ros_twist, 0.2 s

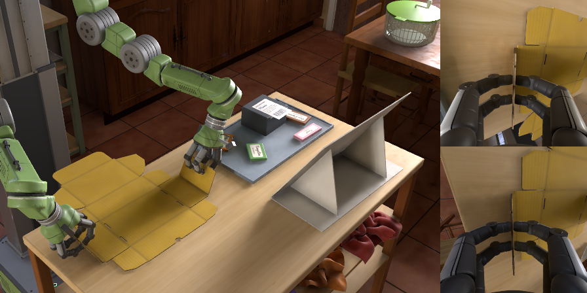R 577 -223 41, 0 43 -90, 1 90 43, 0, tips 18 -8 130, 18 6 130, -18 6 130, -18 -9 130. L 582 192 41, 0 -42 -91, -1 -91 42, 0, tips 18 7 130, 18 -7 131, -18 -7 130, -18 7 131. Base. Camera 1498 -717 1068, -55 60 -59, 73 69 3

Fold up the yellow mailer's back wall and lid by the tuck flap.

right_twist: {linear: {x: 0.049, y: 0.073, z: 0.001}, angular: {x: -0.05, y: -0.03, z: 0.08}}
right_gripper: {position: 0.000}
right_thumb: {thumb_x: 0.000, thumb_y: 0.000, thumb_z: 0.000}
right_index: {index_x: 0.000, index_y: 0.000, index_z: 0.000}
right_middle: {middle_x: 0.000, middle_y: 0.000, middle_z: 0.000}
right_ring: {ring_x: 0.000, ring_y: 0.000, ring_z: 0.000}
left_twist: {linear: {x: 0.017, y: 0.066, z: -0.002}, angular: {x: 0.07, y: 0.02, z: 0.08}}
left_gripper: {position: 0.000}
left_thumb: {thumb_x: 0.000, thumb_y: -0.004, thumb_z: -0.005}
left_index: {index_x: 0.000, index_y: 0.008, index_z: -0.007}
left_middle: {middle_x: 0.000, middle_y: 0.013, middle_z: -0.008}
left_ring: {ring_x: 0.000, ring_y: -0.013, ring_z: -0.012}
cmd_vel: {linear: {x: 0.000, y: 0.000}, angular: {z: 0.00}}
